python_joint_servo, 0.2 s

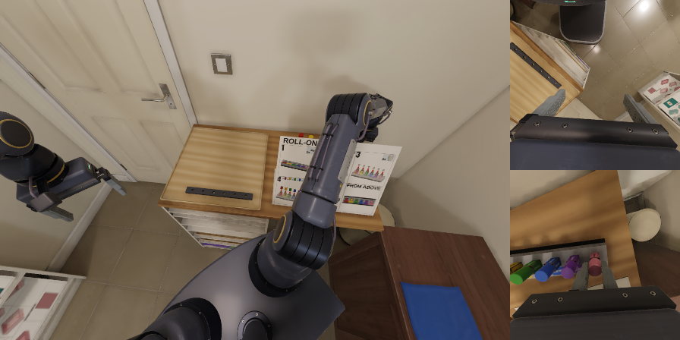R joints 53 48 -41 53 27 68 153, 245 -753 91, 0 0 -100, -84 -55 0, 22. L joints -16 13 4 95 -20 80 25, 413 166 324, 0 0 -100, 0 100 0, 110. Torso joints 587. Base. Head -35 55. Camera 31 -43 740, 47 -33 -82, -58 -82 0
right.servo_j([0.919, 0.834, -0.718, 0.925, 0.478, 1.184, 2.663])
right.gripper.move(0.022)
left.servo_j([-0.274, 0.227, 0.069, 1.662, -0.350, 1.388, 0.430])
left.gripper.move(0.110)
torso.move(0.587)
base.move(0.000, 0.000, 0.000)
head.move(-0.615, 0.961)

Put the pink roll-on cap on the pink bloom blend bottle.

right.servo_j([0.899, 0.848, -0.768, 0.928, 0.521, 1.185, 2.924])
right.gripper.move(0.000)
left.servo_j([-0.275, 0.227, 0.069, 1.661, -0.350, 1.389, 0.431])
